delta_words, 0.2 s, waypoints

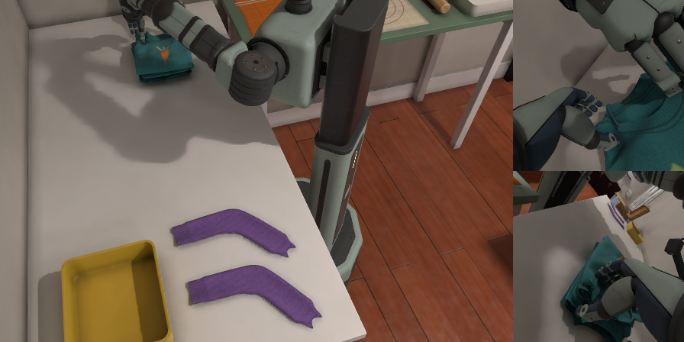R -279 933 1427, 1 100 -5, 15 -5 -99, 55, tips 13 5 105, 18 73 105, 3 73 105, -11 74 102. L -394 936 1392, 3 100 -4, 35 -5 -93, 55, tips 13 -6 105, 18 -73 105, 3 -73 105, -11 -73 102. Base. Camera 1001, 0 76 64, 100 0 0

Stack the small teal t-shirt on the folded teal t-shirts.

R up 15 away 1t500500500i500500500m500500500r500500500 L right 1 up 14 tipaway 0 open 1t500500500i500500500m500500500r500500500 B500500500
